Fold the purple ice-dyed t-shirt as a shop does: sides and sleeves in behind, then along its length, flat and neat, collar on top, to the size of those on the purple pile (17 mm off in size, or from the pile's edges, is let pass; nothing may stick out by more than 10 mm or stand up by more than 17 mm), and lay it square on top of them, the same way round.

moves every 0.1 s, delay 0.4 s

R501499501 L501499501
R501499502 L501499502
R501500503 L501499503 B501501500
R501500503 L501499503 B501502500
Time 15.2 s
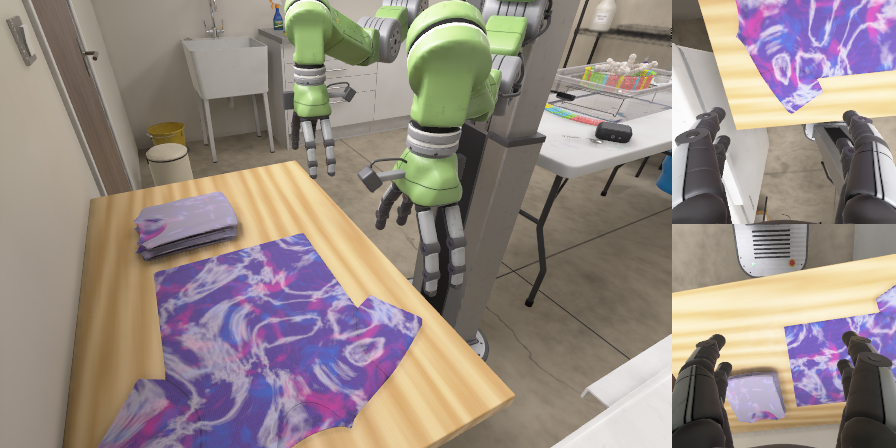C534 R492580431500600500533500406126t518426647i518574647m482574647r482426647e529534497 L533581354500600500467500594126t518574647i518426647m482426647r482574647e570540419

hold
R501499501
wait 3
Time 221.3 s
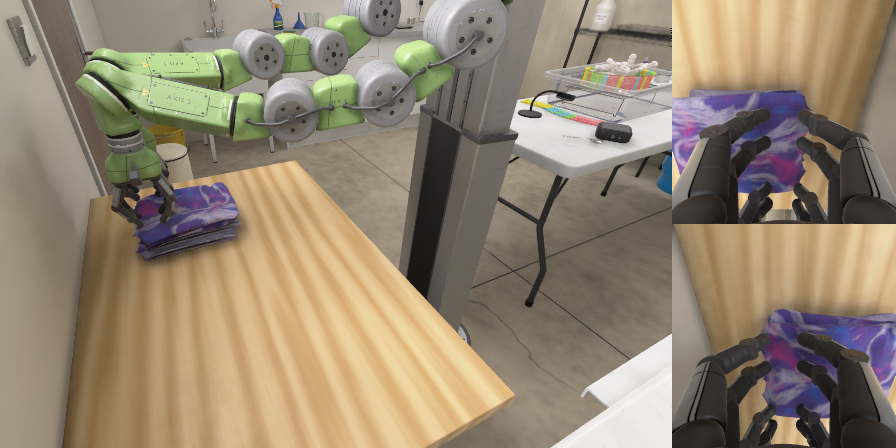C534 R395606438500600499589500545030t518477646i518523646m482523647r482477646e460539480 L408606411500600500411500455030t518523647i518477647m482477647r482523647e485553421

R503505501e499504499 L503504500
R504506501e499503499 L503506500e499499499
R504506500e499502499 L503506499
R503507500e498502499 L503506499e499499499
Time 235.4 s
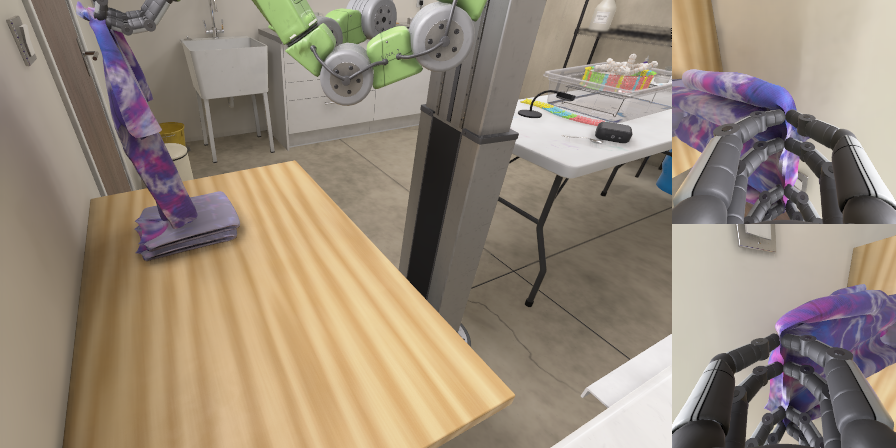C534 R402516440427557463551582526000t518490645i518505642m482506643r482492644e493533497 L416516413427558463448418475000t518509645i518493643m482493643r482508644e510540434

hold
L501499500
hold
hold
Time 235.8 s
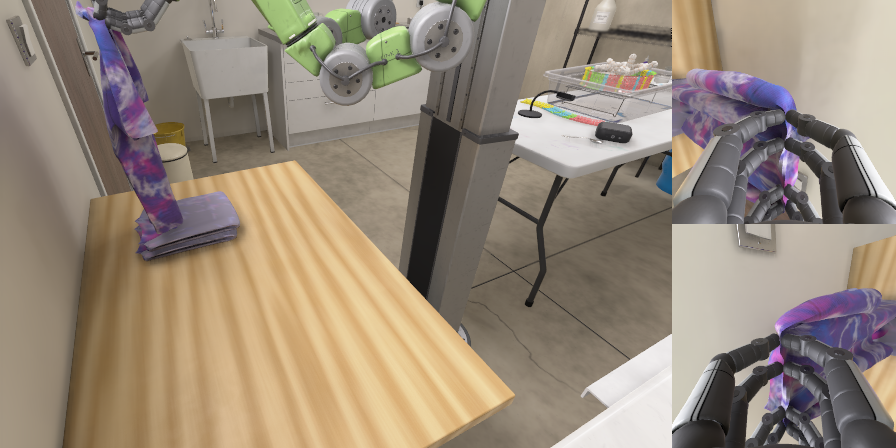C534 R402516440427557463551582526000t518490645i518505642m482506643r482492644e493533497 L416516413427558463448418474000t518509645i518493643m482493643r482508644e510540434

hold
hold
hold
hold
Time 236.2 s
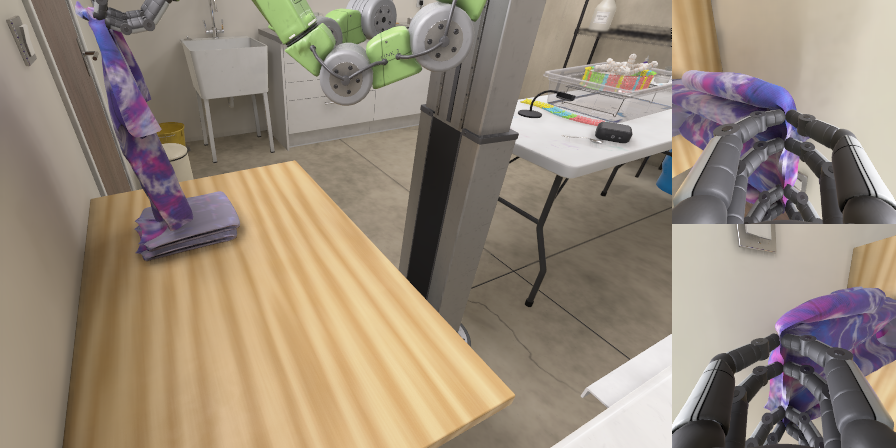C534 R402516440427557463551582526000t518490645i518505642m482506643r482492644e493533497 L415516413427557463448418475000t518509645i518493643m482493643r482508644e510540434

hold
hold
hold
hold
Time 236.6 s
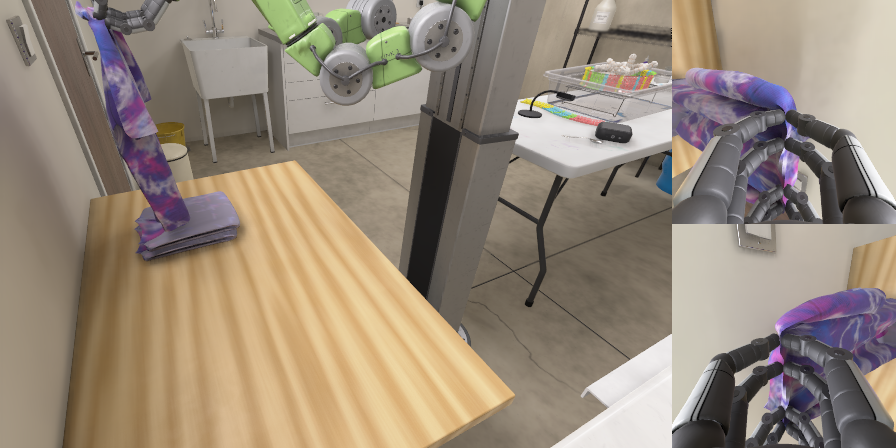C534 R402516440427557463551582526000t518490645i518505642m482506643r482492644e493533497 L415516413427557463448418475000t518509645i518493643m482493643r482508644e510540434

hold
hold
hold
hold
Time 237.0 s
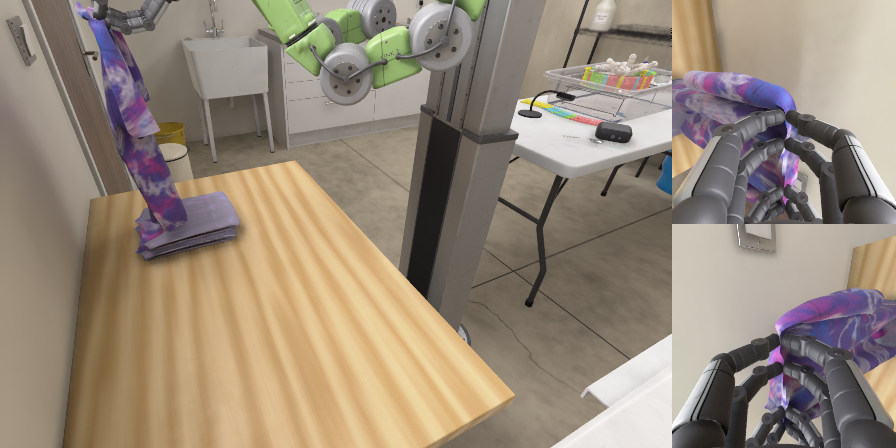C534 R402516440427557463551582526000t518490645i518505642m482506643r482492644e493533497 L415516413427557463448418475000t518509645i518493643m482493643r482508644e510540434

hold
hold
hold
hold
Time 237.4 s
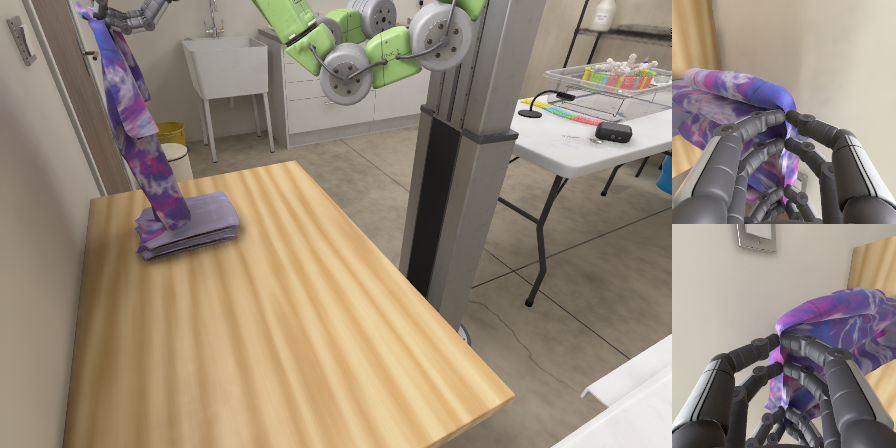C534 R402516440427557463551582526000t518490645i518505642m482506643r482492644e493533497 L415516413427557463449418475000t518509645i518493643m482493643r482508644e510540434

R501499501
hold
hold
hold
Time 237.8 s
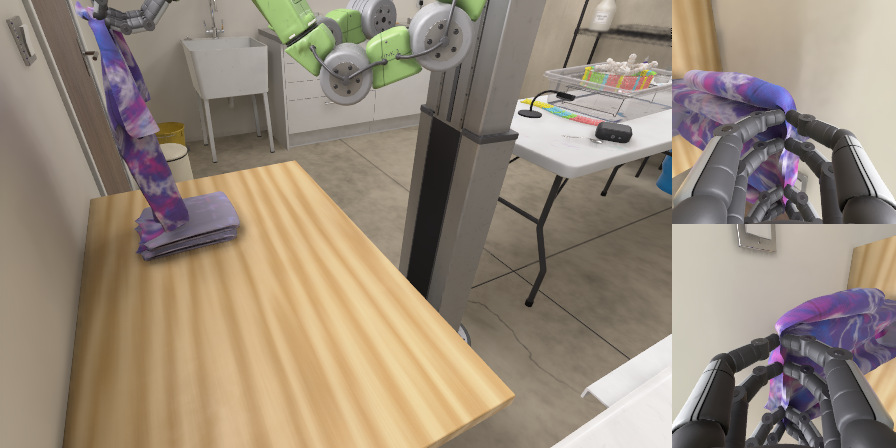C534 R402516440427557463551582526000t518490645i518505642m482506643r482492644e493533497 L415516413427557463448418475000t518509645i518493643m482493643r482508644e510540434

hold
hold
hold
hold
hold
